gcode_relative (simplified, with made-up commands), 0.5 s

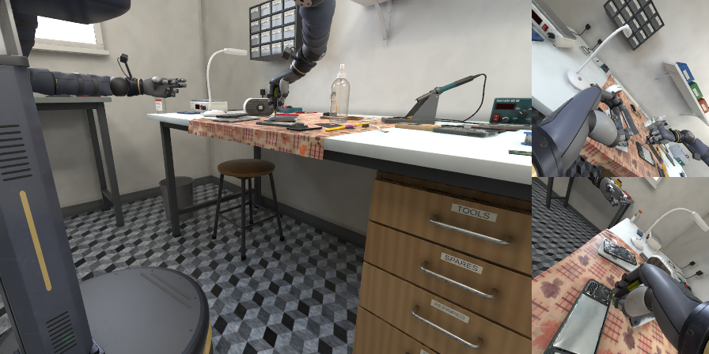R 586 -148 820, 1 17 -98, 14 98 17, 2, tips 14 37 124, 25 56 126, 5 53 125, -10 43 56, -22 42 51. L 471 230 904, 29 -96 0, -96 -29 0, 35, tips 15 -22 124, 24 -72 125, 6 -72 125, -10 -40 66, -22 -39 59. Base. Camera -222 -693 856, 77 56 -29, 59 -81 0

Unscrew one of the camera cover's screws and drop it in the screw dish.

T1 G91 G1 X-0.2 Y0.3 Z4.8 A0.0 B0.0 C0.0 S0.0
T1 M100 (thumb) -0.2 -0.5 0.2
T1 M100 (index) -0.3 -0.4 -0.1
T1 M100 (middle) 0.8 0.6 0.9
T1 M100 (ring) 0.2 -0.5 1.5
T2 G91 G1 X0.0 Y0.0 Z0.0 A0.0 B0.0 C0.0 S34.6
